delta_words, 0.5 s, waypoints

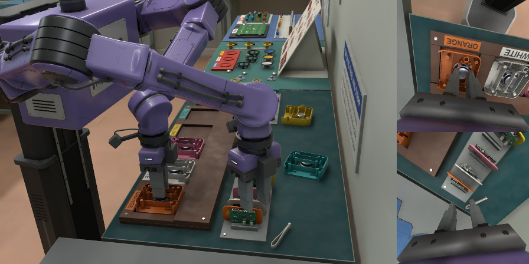R 80 526 739, 0 100 0, 83 0 55, 32. L -125 571 868, 1 100 -1, 21 0 98, 20. Base. Camera 618, -3 44 90, 100 6 0

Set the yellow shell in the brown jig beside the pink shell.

R right 1 away 1 tipaway 0 L left 1 down 5 tipaway 0 open 12 B500500500
